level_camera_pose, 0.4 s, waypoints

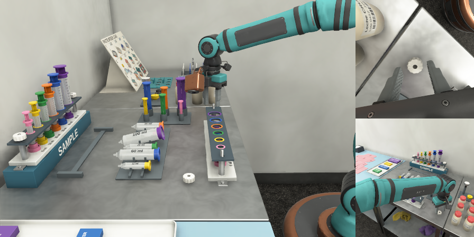R 121 394 1181, 0 100 0, 76 0 -65, 44. Camera 430, -1 36 93, 100 4 0
R530599545500600500576500435044

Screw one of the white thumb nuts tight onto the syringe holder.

R530603545500600500577500436044
